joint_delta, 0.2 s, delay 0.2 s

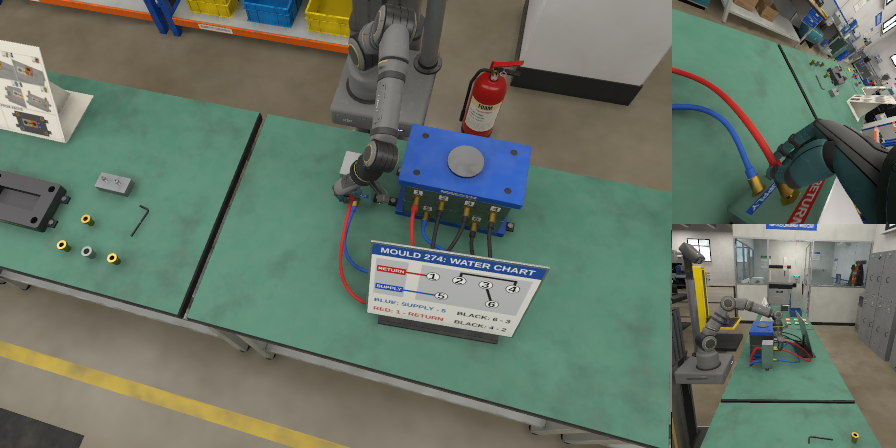R joints -43 29 -35 86 -13 71 86, 504 57 125, -14 12 -98, 29 -94 -16, 8, tips 14 28 105, 18 49 107, 2 47 105. Torso joints 529. Base. Camera 1055 246 1268, -38 -17 -91, -26 96 -7

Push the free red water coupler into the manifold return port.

R481473496537488496513492t503536481i497472486m502487494 B500500500
